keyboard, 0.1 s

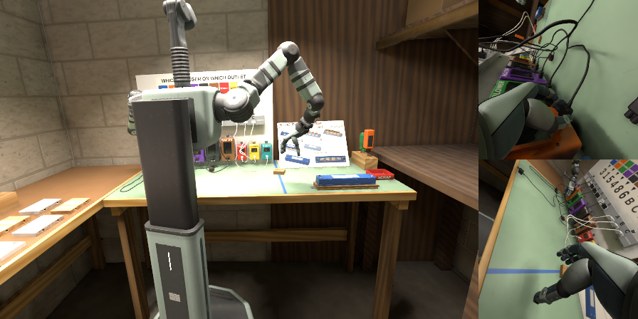R 230 271 1117, 0 100 0, -73 0 68, 76, tips 13 -5 104, 18 83 105, 3 84 105, -10 84 102. L -488 376 1499, 4 94 33, -100 1 9, 16, tips 14 -25 104, 19 -53 106, 5 -53 105, -8 -36 47. Base. Camera 447, -1 25 97, 100 5 0

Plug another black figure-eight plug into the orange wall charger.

L> a1 r1 w2 x15
